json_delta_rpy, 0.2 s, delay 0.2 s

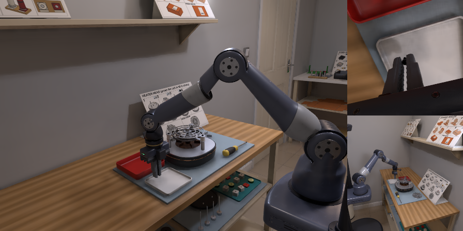R 555 254 53, 0 0 -100, -2 -100 0, 8. Base. Camera -108 803 571, 67 -67 -31, -72 -69 -5

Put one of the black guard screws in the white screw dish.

{"arm": {"position": {"x": -0.5, "y": -0.2, "z": -5.1}, "grip": 0.00}}
